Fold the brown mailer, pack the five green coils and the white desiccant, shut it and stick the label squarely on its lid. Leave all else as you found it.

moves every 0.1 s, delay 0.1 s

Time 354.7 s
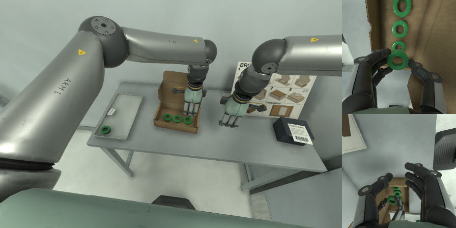C551 R560615336503599514477514404027t500477645i523522646m500521646r477521647e615519286 L526629359500600500519500598043t500528644i523474646m500467647r477479645e464533324

L499535499
L498531499
L498523498
L498515499
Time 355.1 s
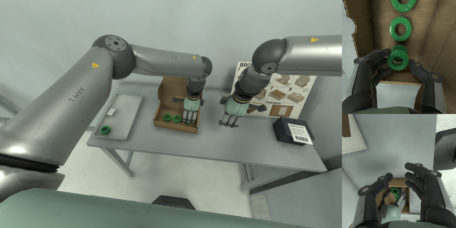C552 R560615336503599514477514404027t500477645i523522646m500521646r477521647e615518286 L526643359500600500519500598043t500528644i523474646m500467647r477479645e465541325

L499507499
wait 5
L498499499
hold
L498499499
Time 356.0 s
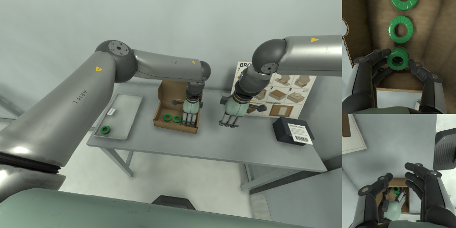C551 R560615336503599514477514404027t500477645i523522646m500521646r477521647e615518286 L525645359500600500519500598043t500528644i523474646m500467647r477479645e465543325

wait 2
L498500499t500487497i500508498m500514497r500501500
Lt500496499i500503499m500505499
Lt500501500i500499500m500499500r500499500
hold
